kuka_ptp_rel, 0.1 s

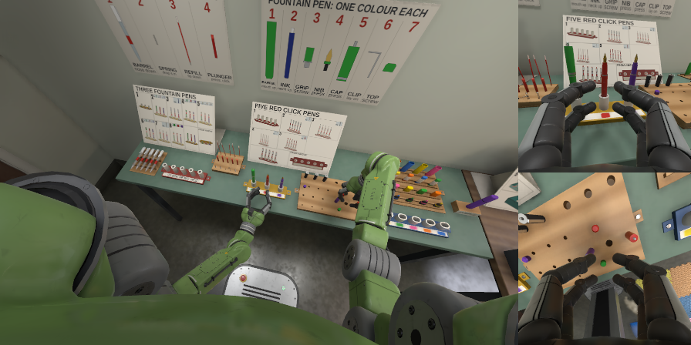R joints 12 -9 57 48 141 117 -119, 502 -282 82, 0 1 -100, -38 -92 -1, 23, tips 18 -19 146, 18 19 146, -18 20 147, -18 -19 147. L joints -32 -17 -7 81 28 45 46, 457 80 64, 99 -15 -2, -15 -99 0, 25, tips 18 20 147, 18 -21 146, -18 -20 146, -18 21 147. Torso joints 805. Base. Camera 99 14 839, 51 11 -85, 22 -98 0

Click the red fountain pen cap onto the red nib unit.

R: PTP_REL {A1 1.89, A2 1.68, A3 -1.84, A4 -1.15, A5 0.97, A6 -1.81, A7 -0.70}
R: GRIP(22.9)
L: GRIP(24.5)
